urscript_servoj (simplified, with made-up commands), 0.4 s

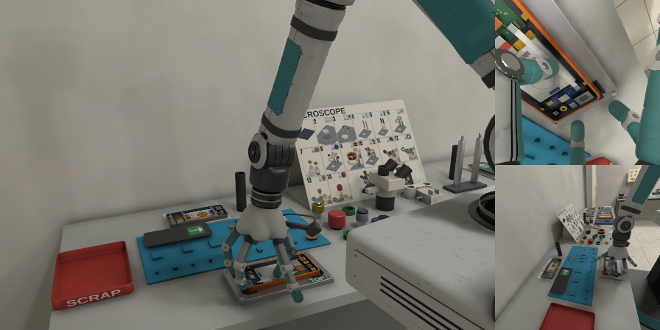R joints -22 32 126 23 19 -82, 444 192 39, 2 15 -99, 13 98 15, 75, tips 0 -44 145, 110 -36 132, 27 37 147, -27 37 147, -113 -37 129. Torso joints 663. Base. Camera -198 530 501, 85 -43 -31, -46 -88 -4
servoj([-0.3862, 0.5606, 2.1974, 0.4072, 0.3295, -1.4297])
rq_move(134)
set_thumb([0.000, -0.044, 0.145])
set_index([0.110, -0.036, 0.132])
set_middle([0.027, 0.037, 0.147])
set_ring([-0.027, 0.037, 0.147])
set_little([-0.113, -0.037, 0.129])
set_torso([0.663])
set_base([0.000, 0.000, 0.0000])

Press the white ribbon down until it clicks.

servoj([-0.3781, 0.5412, 2.2071, 0.4562, 0.3405, -1.4815])
rq_move(131)
set_thumb([0.000, -0.048, 0.148])
set_index([0.113, -0.037, 0.129])
set_middle([0.027, 0.037, 0.146])
set_ring([-0.027, 0.038, 0.146])
set_base([0.000, 0.000, 0.0001])
